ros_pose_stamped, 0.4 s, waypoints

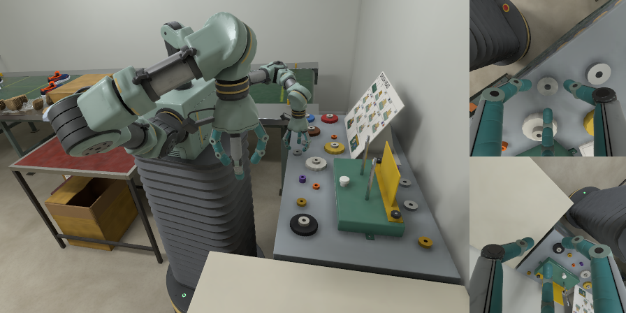R 379 -358 404, 0 0 -100, -34 94 0, 52, tips 0 -34 146, 30 17 146, -29 17 146. L 356 320 45, -1 0 -100, -4 100 0, 60, tips 0 37 147, 33 -19 147, -33 -19 147. Base. Camera 590 -799 736, -38 75 -54, 92 39 -10
right_pose: {position: {x: 0.3794, y: -0.3575, z: 0.4039}, orientation: {x: 0.174, y: -0.985, z: 0.001, w: 0.001}}
right_gripper: {position: 0.0515}
right_thumb: {thumb_x: 0.0000, thumb_y: -0.0338, thumb_z: 0.1464}
right_index: {index_x: 0.0296, index_y: 0.0168, index_z: 0.1463}
right_middle: {middle_x: -0.0290, middle_y: 0.0166, middle_z: 0.1463}
left_pose: {position: {x: 0.3557, y: 0.3201, z: 0.0449}, orientation: {x: 0.021, y: -1.000, z: -0.001, w: 0.004}}
left_gripper: {position: 0.0595}
left_thumb: {thumb_x: 0.0000, thumb_y: 0.0374, thumb_z: 0.1471}
left_index: {index_x: 0.0329, index_y: -0.0188, index_z: 0.1468}
left_middle: {middle_x: -0.0328, middle_y: -0.0190, middle_z: 0.1469}
base: {forward: 0.0000, left: 0.0000, turn_left: 0.000}

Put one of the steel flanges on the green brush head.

right_pose: {position: {x: 0.3794, y: -0.3575, z: 0.4039}, orientation: {x: 0.179, y: -0.984, z: 0.001, w: 0.001}}
right_gripper: {position: 0.0514}
right_thumb: {thumb_x: 0.0000, thumb_y: -0.0322, thumb_z: 0.1466}
right_index: {index_x: 0.0293, index_y: 0.0164, index_z: 0.1463}
right_middle: {middle_x: -0.0293, middle_y: 0.0166, middle_z: 0.1463}
left_pose: {position: {x: 0.3557, y: 0.3201, z: 0.0269}, orientation: {x: 0.021, y: -1.000, z: 0.000, w: 0.004}}
left_gripper: {position: 0.0597}
left_thumb: {thumb_x: 0.0000, thumb_y: 0.0377, thumb_z: 0.1471}
left_index: {index_x: 0.0330, index_y: -0.0189, index_z: 0.1467}
left_middle: {middle_x: -0.0329, middle_y: -0.0191, middle_z: 0.1468}
base: {forward: 0.0005, left: 0.0002, turn_left: 0.001}
